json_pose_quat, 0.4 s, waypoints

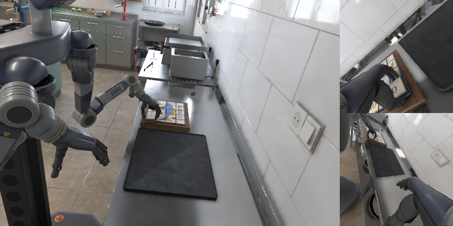R 243 -318 274, 0 0 -100, 74 67 0, 96, tips 15 -12 123, 21 106 124, 4 106 125, -13 107 122, -28 104 102. L 385 435 36, 9 0 -100, -100 1 -9, 51, tips 15 -13 124, 24 -79 125, 6 -79 125, -10 -43 56, -22 -41 51. Base. Camera 434 -831 715, 4 89 -45, 99 2 12
{"right": {"position": [0.243, -0.318, 0.274], "rotation": [0.002, -0.408, -0.913, 0.000], "gripper": 0.096, "thumb": [0.015, -0.012, 0.123], "index": [0.021, 0.106, 0.124], "middle": [0.004, 0.106, 0.125], "ring": [-0.013, 0.107, 0.122], "little": [-0.028, 0.104, 0.102]}, "left": {"position": [0.385, 0.435, 0.036], "rotation": [0.033, -0.704, 0.709, -0.031], "gripper": 0.051, "thumb": [0.015, -0.013, 0.124], "index": [0.024, -0.079, 0.125], "middle": [0.006, -0.079, 0.125], "ring": [-0.010, -0.043, 0.056], "little": [-0.022, -0.041, 0.051]}, "base": [0.000, 0.000, 0.000]}

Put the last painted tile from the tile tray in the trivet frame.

{"left": {"position": [0.385, 0.434, 0.038], "rotation": [0.034, -0.703, 0.709, -0.033], "gripper": 0.060, "thumb": [0.015, -0.008, 0.124], "index": [0.024, -0.084, 0.126], "middle": [0.006, -0.084, 0.125], "little": [-0.021, -0.041, 0.051]}}
